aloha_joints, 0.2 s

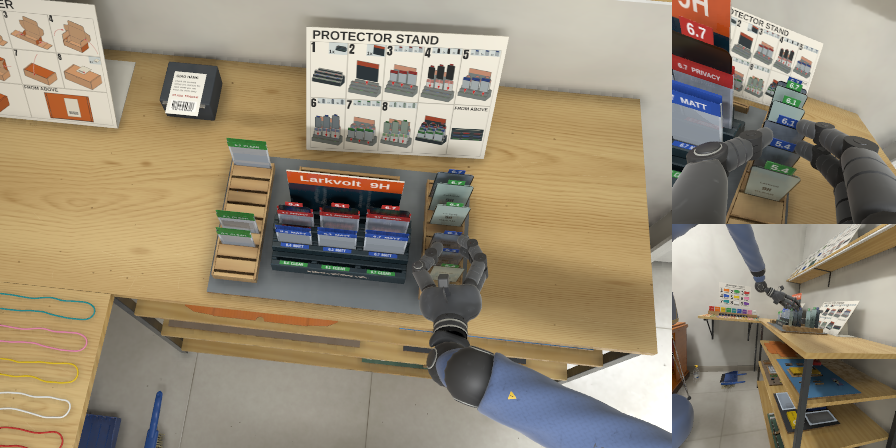R joints 122 44 -124 119 -52 -50 -125, 920 -268 1016, 91 -12 -40, -2 -97 25, 29, tips 0 -26 176, 15 25 178, -15 26 178. Torso joints 534. Base. Camera 518 -47 2200, 36 0 -93, 1 -100 0
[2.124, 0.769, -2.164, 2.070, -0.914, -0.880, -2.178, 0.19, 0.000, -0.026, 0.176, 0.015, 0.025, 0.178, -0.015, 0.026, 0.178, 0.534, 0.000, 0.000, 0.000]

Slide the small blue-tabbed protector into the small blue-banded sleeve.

[2.124, 0.769, -2.164, 2.070, -0.914, -0.880, -2.177, 0.07, 0.000, -0.020, 0.175, 0.015, 0.022, 0.177, -0.015, 0.020, 0.177, 0.534, 0.000, 0.000, 0.000]
